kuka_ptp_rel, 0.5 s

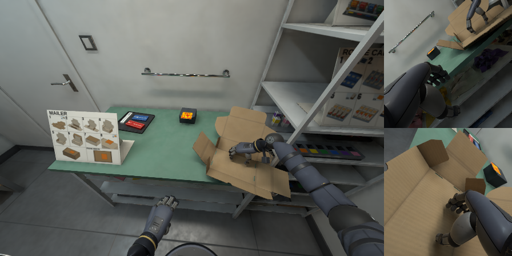R joints 38 37 -39 77 78 -68 -53, 572 -219 826, 0 0 -100, 37 93 0, 62, tips 15 8 125, 21 85 126, 4 86 125, -12 86 122, -28 88 109. L joints -14 47 -65 141 -52 -65 71, 277 99 850, 40 -10 -91, -88 22 -41, 62, tips 15 -8 125, 21 -85 125, 4 -86 125, -12 -86 122, -28 -88 109. Torso joints 723. Base. Head 5 42. Camera 135 7 1441, 74 6 -67, 9 -100 0

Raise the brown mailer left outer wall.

R: PTP_REL {A1 -0.14, A2 0.29, A3 0.08, A4 0.67, A5 0.00, A6 -0.14, A7 0.43}
R: GRIP(62.4)
L: PTP_REL {A1 0.15, A2 -0.14, A3 0.04, A4 -0.03, A5 0.23, A6 -0.04, A7 -0.17}
L: GRIP(62.5)
